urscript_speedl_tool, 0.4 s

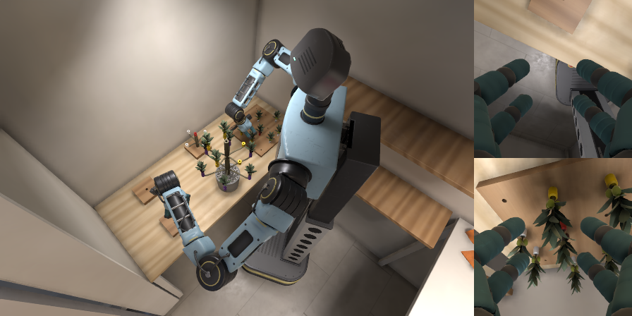R 75 1077 894, 36 91 22, -52 0 85, 46, tips 19 -31 131, 19 31 131, -19 31 131, -19 -31 131. L -217 956 395, 0 100 0, 31 0 95, 39, tips 19 28 131, 19 -28 131, -19 -28 131, -19 28 131. Base. Camera 1201, 1 83 56, 100 -1 0

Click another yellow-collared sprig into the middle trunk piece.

speedl(in_tool([0.027, 0.002, 0.103, 0.00, 0.00, 0.00]), a=5) # right
rq_move(149) # right
set_thumb([0.000, 0.000, 0.000]) # right
set_index([0.000, 0.000, 0.000]) # right
set_middle([0.000, 0.000, 0.000]) # right
set_ring([0.000, 0.000, 0.000]) # right
speedl(in_tool([0.000, 0.000, 0.000, 0.00, 0.00, 0.00]), a=5) # left
rq_move(166) # left
set_thumb([0.000, 0.000, 0.000]) # left
set_index([0.000, 0.000, 0.000]) # left
set_middle([0.000, 0.000, 0.000]) # left
set_ring([0.000, 0.000, 0.000]) # left
set_base([0.000, 0.000, 0.000])
